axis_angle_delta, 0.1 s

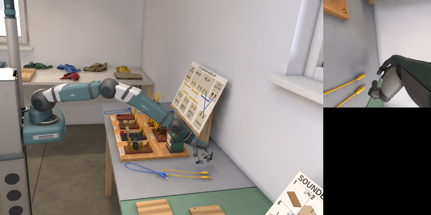R 754 -427 59, 10 -60 -79, 99 14 2, 11, tips 18 29 106, 17 66 107, 6 43 74. Base. Camera 38 -1443 755, 39 86 -33, 92 -39 7

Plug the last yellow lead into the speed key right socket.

position: 0.2 -0.6 -0.3; rotation: -0.23 -0.97 0.09 0.4; gripper: 1.1; thumb: 0.0 0.0 0.1; index: 0.1 -0.1 0.1; middle: 0.0 0.0 0.0
base: 0.0 0.0 0.0
